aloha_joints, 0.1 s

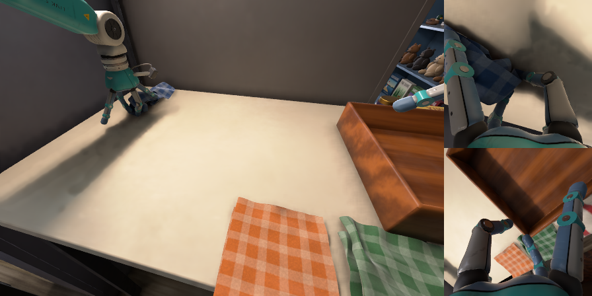R joints 102 68 -109 130 74 -58 -92, 401 -237 172, 28 0 -96, -96 2 -28, 26, tips 0 -20 123, 90 0 114, 0 20 123, -96 0 109. L joints 73 47 -101 46 -68 61 -98, 572 413 15, 1 -1 -100, -28 -96 1, 24, tips 0 19 123, 95 0 109, 0 -19 123, -92 0 112. Torso joints 527. Base. Head 14 40. Camera 159 21 280, 74 19 -65, 25 -97 0
[1.273, 0.818, -1.771, 0.806, -1.186, 1.058, -1.706, 0.19, 0.000, 0.019, 0.123, 0.095, 0.000, 0.109, 0.000, -0.019, 0.123, -0.092, 0.000, 0.112, 1.781, 1.180, -1.904, 2.277, 1.298, -1.020, -1.606, 0.21, 0.000, -0.020, 0.123, 0.090, 0.000, 0.114, 0.000, 0.020, 0.123, -0.096, 0.000, 0.109, 0.527, 0.000, 0.000, 0.000, 0.248, 0.701]

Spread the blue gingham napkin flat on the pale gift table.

[1.271, 0.814, -1.770, 0.800, -1.186, 1.058, -1.709, 0.20, 0.000, 0.018, 0.122, 0.096, 0.000, 0.108, 0.000, -0.019, 0.123, -0.095, 0.000, 0.109, 1.781, 1.180, -1.904, 2.277, 1.298, -1.020, -1.606, 0.21, 0.000, -0.020, 0.123, 0.093, 0.000, 0.111, 0.000, 0.020, 0.123, -0.096, 0.000, 0.109, 0.527, 0.000, 0.000, 0.000, 0.248, 0.699]
